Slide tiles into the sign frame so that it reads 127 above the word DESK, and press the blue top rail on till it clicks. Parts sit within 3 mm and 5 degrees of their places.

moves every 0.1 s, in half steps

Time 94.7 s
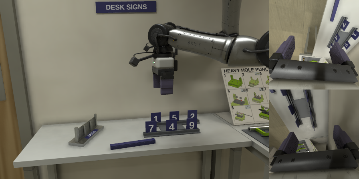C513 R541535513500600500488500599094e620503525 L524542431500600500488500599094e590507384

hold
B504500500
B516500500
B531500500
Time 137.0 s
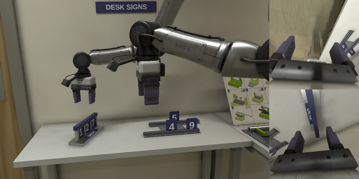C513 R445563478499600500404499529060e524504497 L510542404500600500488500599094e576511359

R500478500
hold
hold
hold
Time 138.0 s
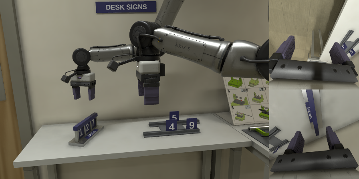C513 R445560478500600500404500529060e524504498 L510542404500600500488500599094e576511359

done
